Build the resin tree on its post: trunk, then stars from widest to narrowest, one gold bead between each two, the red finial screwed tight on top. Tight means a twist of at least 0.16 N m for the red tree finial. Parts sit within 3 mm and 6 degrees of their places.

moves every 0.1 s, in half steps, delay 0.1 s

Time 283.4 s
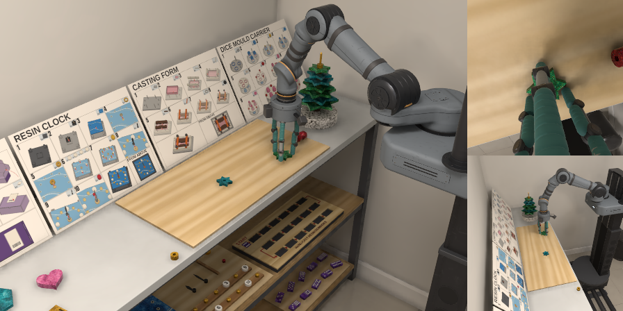C531 R545761694500600500526500597049e565639666

hold
hold
hold
R500496500500500500494
R502474504
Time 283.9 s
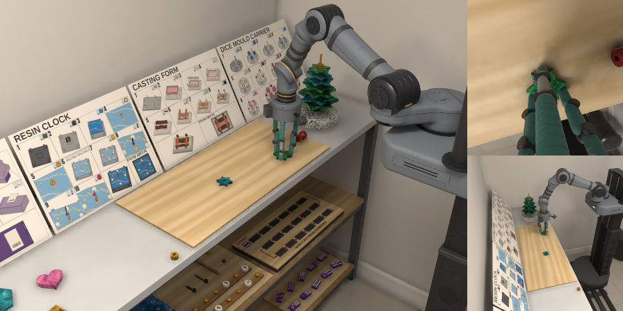C531 R545761694500600500526500597041e565639666

R504450511
R511428528500504500500
R517418548500506500500
R522414561498506499500
R523414567498506499500
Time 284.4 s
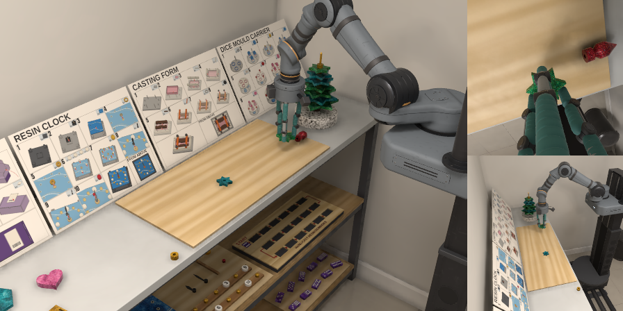C531 R548742703500600501529499596040e572627667

R524416568498506499500
R524416568500506500500
R524418568500506500500
R525418571500506500500
R526420572500506500500
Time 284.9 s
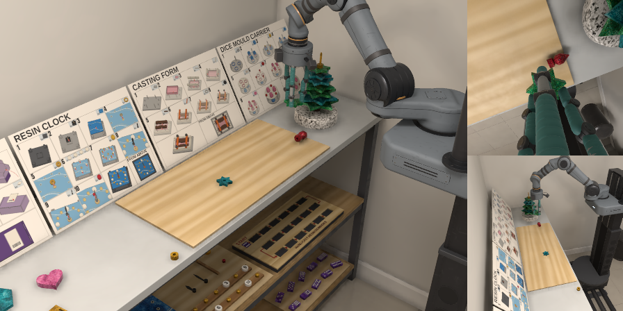C531 R555719721500600500535500594040e580619674

R525420571500506500500
R525420571498506499500
R526418572500506500500
R525422571499506502500
R523426567499506502500
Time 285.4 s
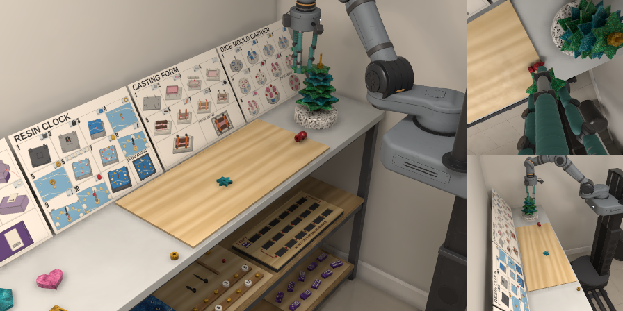C531 R562697740500600500540500592040e587618686

R518444553500504500500
R513464537500502500500
R505480516
hold
R500500500
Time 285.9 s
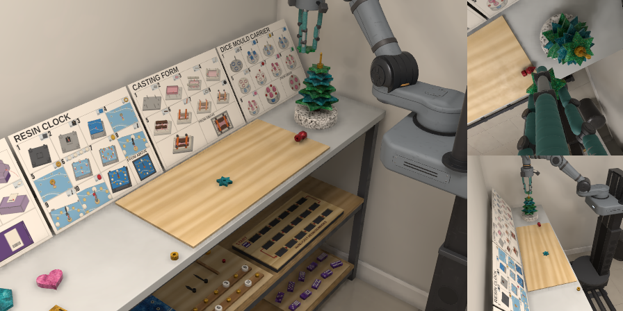C531 R566687748500600500542500591040e590620694

hold
R504502505
R519502522
R539504541
R556508559
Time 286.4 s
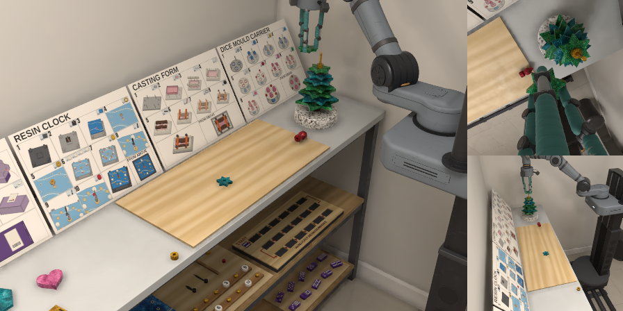C531 R570688752500600500542500591040e592622698

R564512565
R552516554
R534520538
R514520518
R502520504
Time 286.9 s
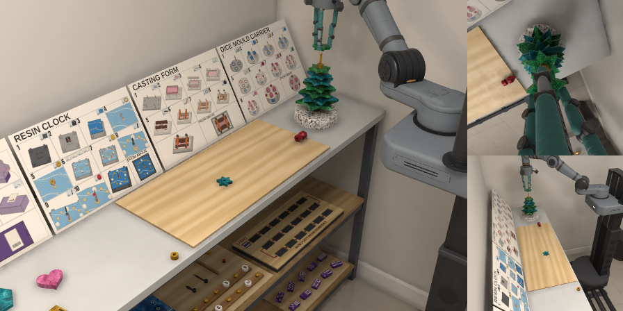C531 R582693764500600499542501591040e600628709

R498520499e490506493
R500520500
R500524500
R502532501
R500538500
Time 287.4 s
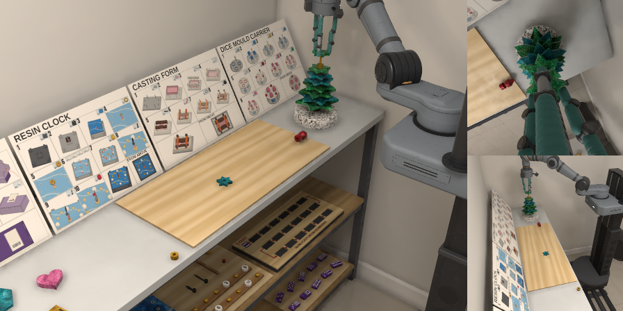C531 R582699764500600500542500591040e598630708

R500536500
R500526500
R500516500
R500508500
hold
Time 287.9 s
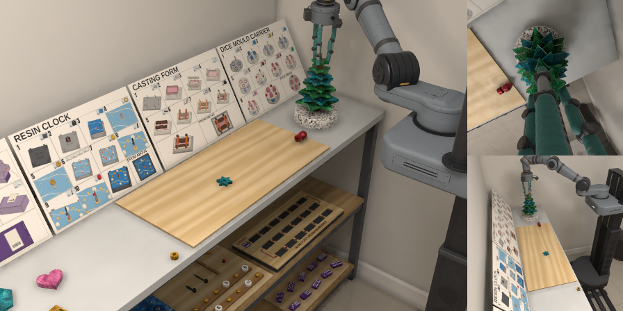C531 R582706764500600500542500591040e597631707

hold
hold
R500500500500502500512
hold
R500500500500500500500
hold
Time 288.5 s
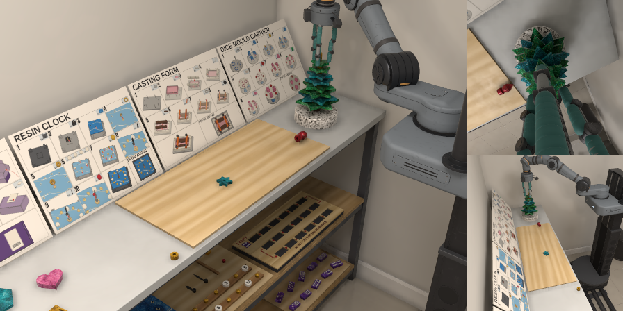C531 R581706764500600500543500590053e597631707

hold
hold
R500490500
R500474500
R495466486
R481470461
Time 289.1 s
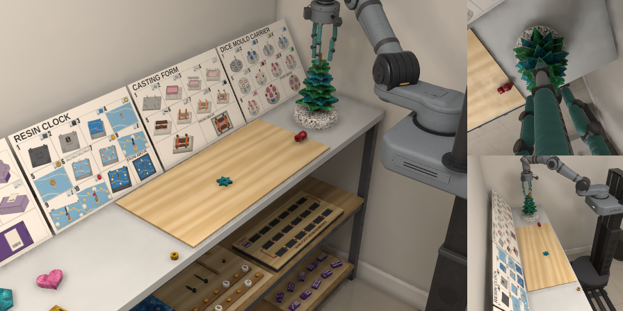C531 R582702764500600500543500590053e598629706

R466486432
R454504411500498500500
R449516405500496500500e460470416
R449522405498496499500
R448524406498496499500
